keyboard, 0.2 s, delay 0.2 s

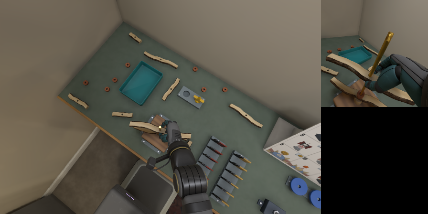R 6 524 39, -41 91 11, 25 0 97, 9, tips 13 23 104, 13 52 105, 6 37 53. Base. Camera 729, 0 97 23, 100 0 0

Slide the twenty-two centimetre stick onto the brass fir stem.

> f22 x9 thumb 0 4 -1 index 0 -3 -1
